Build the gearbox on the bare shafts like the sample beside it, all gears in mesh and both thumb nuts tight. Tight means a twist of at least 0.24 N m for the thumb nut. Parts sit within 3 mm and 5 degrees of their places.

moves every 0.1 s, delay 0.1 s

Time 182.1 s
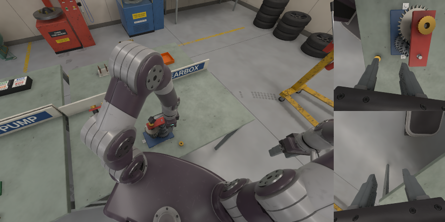C556 R626644288501600500401501510054e582538261 L506661329499600500475500597046e487540303

L533550491500498499500
L529553490500497499500
Re500501500 L526554490e542545516
L521551492501498498500
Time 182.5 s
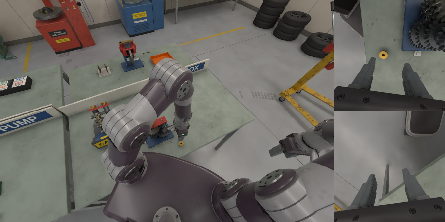C556 R626644288501600500401501510054e582538261 L520681325498600499472500596056e504555311

L516546493
L509535495500499499500
L503525497
L499514499
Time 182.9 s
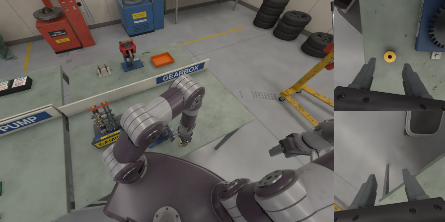C556 R626644288501600500401501510054e582538261 L526698323499600499470500596056e516572315

L499505499
hold
hold
L498507500500499499488
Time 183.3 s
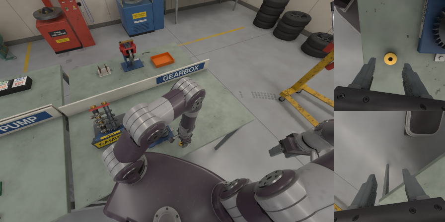C556 R626644288501600500401501510054e582538261 L526701323499600500470500595056e518575316

L498515500
Re500501500 L497522500501499499500e509521509
L497524500e511522510
L498519500e507519507
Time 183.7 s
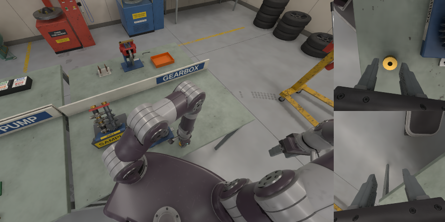C556 R626644288501600500401501510054e582539261 L526708323500600500469500595044e520581318

L499510500e502511503
L498503499e500504501
Le500501500
hold
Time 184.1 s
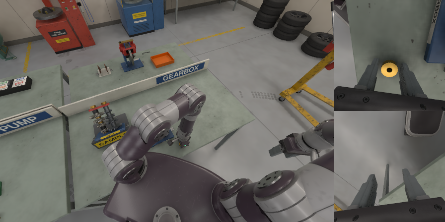C556 R626644288501600500401501510054e582538261 L526712324500600500469500595044e521585320

hold
hold
hold
L499500499500500500460
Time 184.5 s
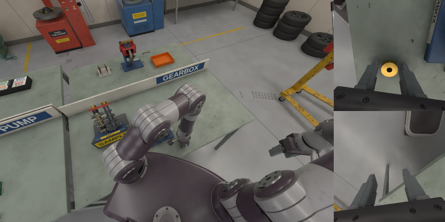C556 R626644288501600500401501510054e582538261 L526712324500600500469500595044e521585320

L499500499500500500460
L499499500500500500467
hold
L499493500
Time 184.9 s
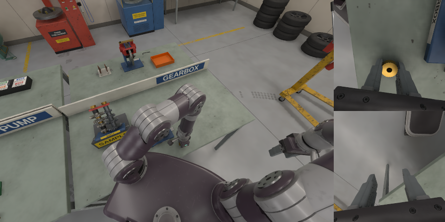C556 R626644288501600500401501510054e582538261 L526712324500600500469500595030e521586320

L499482499
L496466501500496500500
Re500499500 L492452505500489500500e475456489
L487443509500481500500e466451486
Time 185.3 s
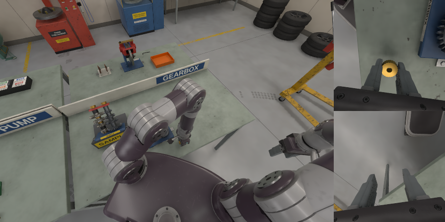C556 R626644288501600500401501510054e582538261 L525702324500600500465500594030e519579318

L483441510500474500500e464450486
Re502499501 L482442511500471501500e466451488
L481443513499470501500
L478445516499470501500
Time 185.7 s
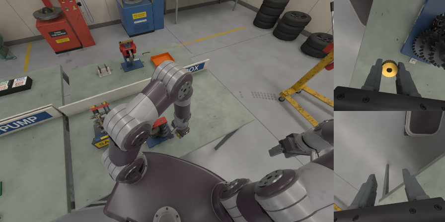C556 R626644288501600500401501510054e583538261 L519679328501600501434500575030e505558313

L475448520500470501500
L471458525500472501500
L467473529500476501500
L469486528500483501500
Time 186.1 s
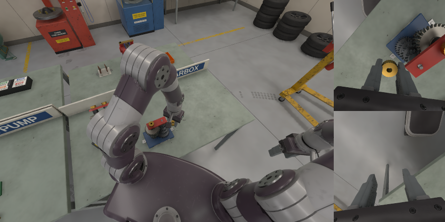C556 R626644288501600500401501510054e583538261 L509660337501600500410501543030e490544308

L476495522500491501500
L484499514
hold
hold
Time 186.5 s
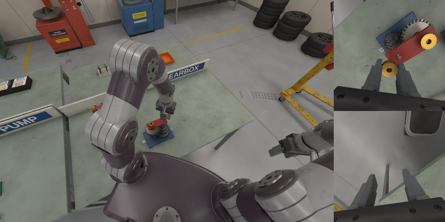C556 R626644288501600500401501510054e583538261 L500658345500600499406500533030e484543311

hold
hold
L494500498
L489502496
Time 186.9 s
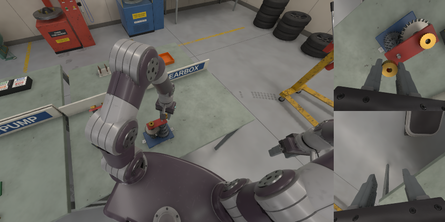C556 R626644288501600500401501510054e582538261 L500658345500600500406500533030e484543311

L485505494
L485508494
L490507496500501500500
L496505498
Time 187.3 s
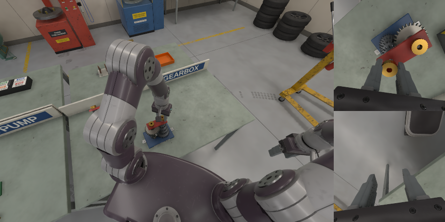C556 R626644288501600500401501510054e583538261 L495661343500600500406500533030e482543312

hold
L499500499
hold
hold
hold
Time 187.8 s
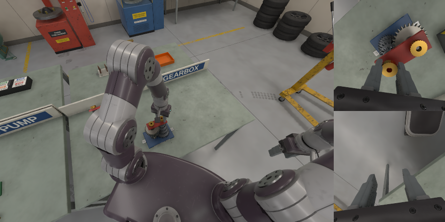C556 R626644288501600500401501510054e582538261 L494662343500600500406500534030e482544312

L499501499
L500503499
L500504499501499499500
L499504499
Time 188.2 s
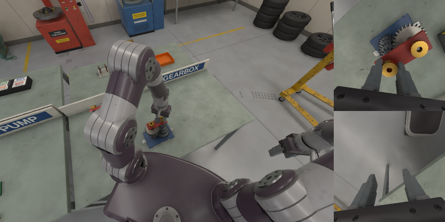C556 R626644288501600500401501510054e583538261 L494663343500600500406500534030e482544313

hold
L498499500500500500500
hold
hold
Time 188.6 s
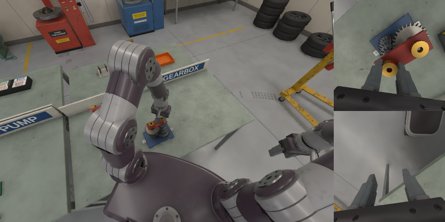C556 R626644288501600500401501510054e583538261 L494663343500600501406500533030e482545313

hold
hold
L500497498
L500495497
hold
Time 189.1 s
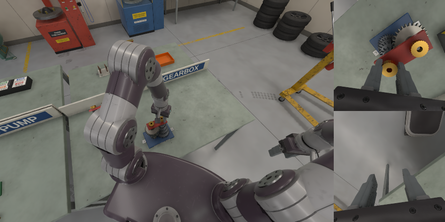C556 R626644288501600500401501510054e582538261 L494663343500600501406500533030e482544313

L499498499499500500500
hold
hold
L499499499
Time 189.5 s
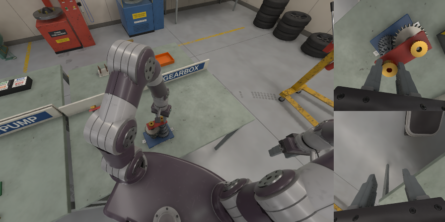C556 R626644288501600500401501510054e583538261 L494662343500600500406500533030e482544312

hold
L499500499
L499502499
L499503499
L499503499501500499500
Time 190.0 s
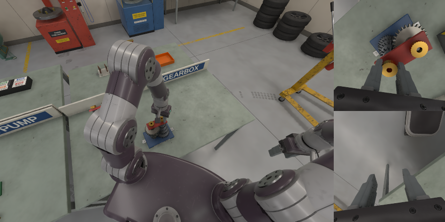C556 R626644288501600500401501510054e583538261 L494663343500600500406500533030e482544313

L500502499
L500501498
L499499499
L499499498
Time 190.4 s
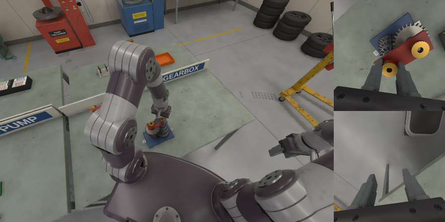C556 R626644288501600500401501510054e583538261 L494664343501600501406500533031e482545313

hold
hold
hold
hold
L500499498499520500500
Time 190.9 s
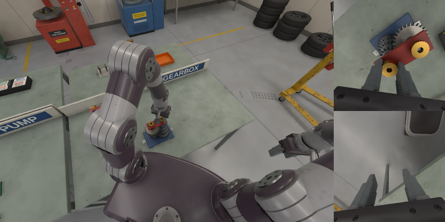C556 R626644288501600500401501510054e582538261 L494664343501600501406500533030e482545313

L500499498499541500500
L500499498500551500500
L500499498500551500500
L500499498500551500500
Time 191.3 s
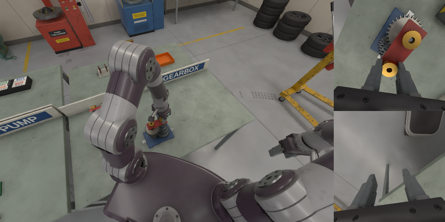C556 R626644288501600500401501510054e583538261 L494664343501600501430500571030e482545313

L500499498500552500500
L500499498500552500500
L500499498500552500500
L500499498500551500500
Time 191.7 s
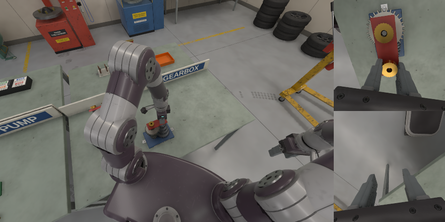C556 R626644288501600500401501510054e583538261 L494664343501600500496500600030e482545313

L500499498500551500500
L500499498500552500500
L500499498500552500500
L500498498500552500500
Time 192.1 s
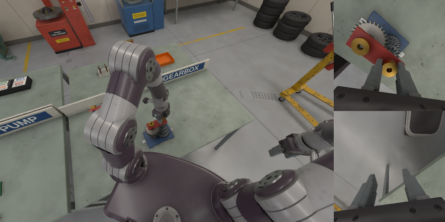C556 R626644288501600500401501510054e583538261 L494664343501600500564499577030e482545313

L500497498500552500500
L500497498500551500500
L500496498500548500500
L500496498500531500500
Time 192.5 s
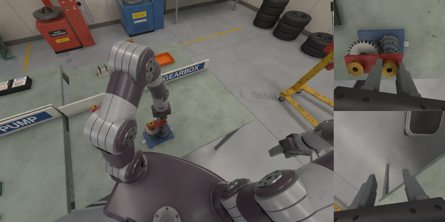C556 R626644288501600500401501510054e582538260 L494664343500600500599500515030e482545313

L500496498500513500500
hold
hold
L500499498
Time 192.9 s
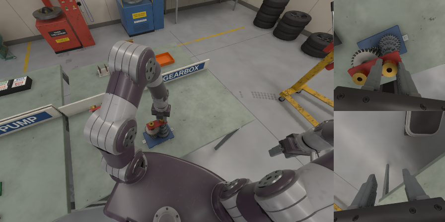C556 R626644287501600500401501510054e582538260 L494664343500600500599500487030e482545313

hold
hold
hold
L500499499
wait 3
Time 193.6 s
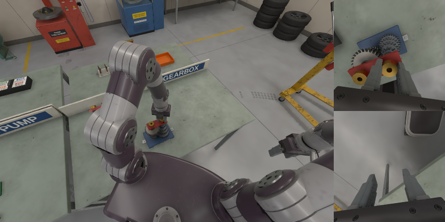C556 R626644288501600500401501510054e583538261 L494664343500600500599500487030e482545313

hold
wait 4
L500498498500477500511
L500498498500454500500
L500498498500443500500
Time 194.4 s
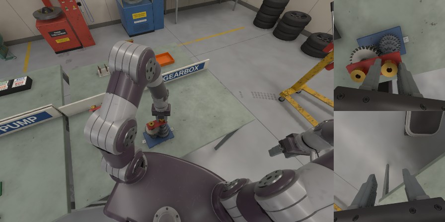C556 R626644288501600500401501510054e583538261 L494664343500600500600500508042e482545313

L499499499500443500500
L499500499500443500500
L499500499500443500500
L499500499500442500500
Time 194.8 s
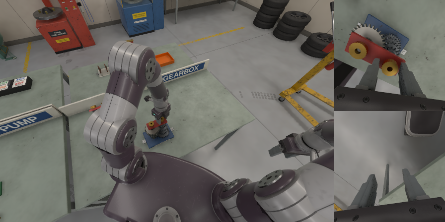C556 R626644288501600500401501510054e582538261 L494664343500600500562500578041e482545313

L499500500500442500500
L499499500500443500500
L499499499500443500500
L499499499500442500500
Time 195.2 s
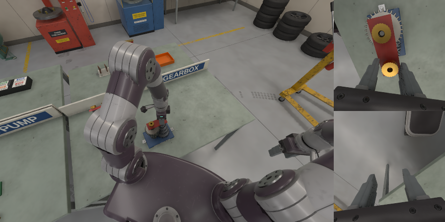C556 R626644288501600500401501510054e582538261 L494664343501600500484500599041e482545313

L499500499500442500500
L499499499500443500500
L499499499500443500500
L500499499500443500500
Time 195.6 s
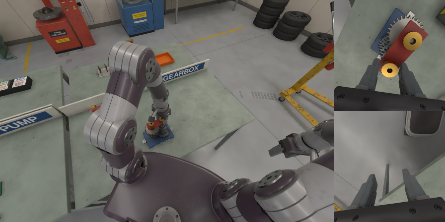C556 R626644288501600500401501510054e582538261 L494664343500600500417500555041e482545313

L500500499500442500500
L499499499500442500500
L499499500500443500500
L499499500500443500500
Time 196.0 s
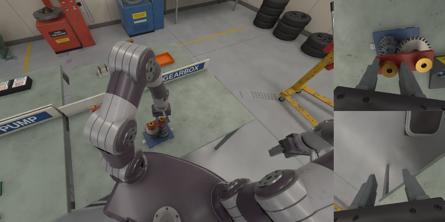C556 R626644288501600500401501510054e582538261 L494664343500600500403500476041e482545313

L499500499500442500500
L499499499501442500500
L499499499501443500500
L499499499500443500500
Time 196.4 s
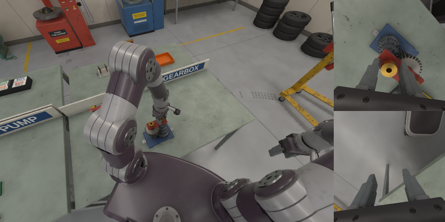C556 R626644288501600500401501510054e583538261 L494664343500600500452500412041e482545313

L499500499500442500500
L499500499500442500500
L499499499500443500500
L499499499500443500500
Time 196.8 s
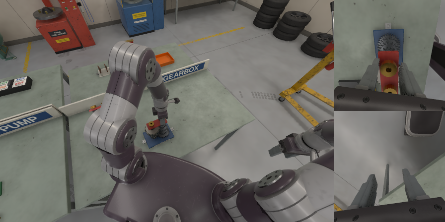C556 R626644288501600500401501510054e582538261 L494664343500600500532500405041e482545313

L499499499501446500500
L499500499501465500500
hold
L500499499500498500500
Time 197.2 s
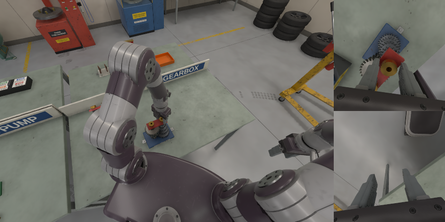C556 R626644288501600500401501510054e583538261 L494664343500600500581500442041e482545313

hold
hold
L499500500500523500460
L499500500500546500500
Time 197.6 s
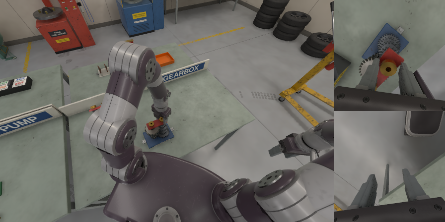C556 R626644288501600500401501510054e582538261 L495664343500600500580500440041e482545313

L499500499500557500500
L499500497500558500500
L499500498499558500500
L499500498499558500500
